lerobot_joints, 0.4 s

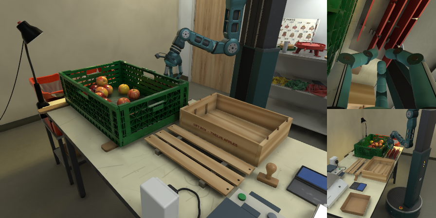R joints 11 -8 120 11 -80 143, 370 -65 148, -5 -21 -98, -91 -40 13, 17, tips 0 -17 153, 15 9 152, -15 9 152. Torso joints 765. Base. Camera 755 1016 532, -26 -85 -45, -96 30 0
{"j1.pos": 10.6, "j2.pos": -8.2, "j3.pos": 120.4, "j4.pos": 11.2, "j5.pos": -80.4, "j6.pos": 142.9, "grip.pos": 12, "thumb_x.pos": 0.0, "thumb_y.pos": -16.9, "thumb_z.pos": 152.7, "index_x.pos": 14.7, "index_y.pos": 8.5, "index_z.pos": 152.5, "middle_x.pos": -14.8, "middle_y.pos": 8.5, "middle_z.pos": 152.5, "t1.pos": 765.1, "forward.pos": 0.0, "left.pos": 0.0, "turn_left.pos": 0.0}

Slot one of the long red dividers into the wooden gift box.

{"j1.pos": 10.7, "j2.pos": -9.8, "j3.pos": 113.6, "j4.pos": 11.9, "j5.pos": -71.7, "j6.pos": 141.3, "grip.pos": 12, "thumb_x.pos": 0.0, "thumb_y.pos": -16.9, "thumb_z.pos": 152.7, "index_x.pos": 14.8, "index_y.pos": 8.9, "index_z.pos": 152.6, "middle_x.pos": -14.9, "middle_y.pos": 9.0, "middle_z.pos": 152.6, "t1.pos": 765.1, "forward.pos": 0.2, "left.pos": 0.0, "turn_left.pos": 0.0}
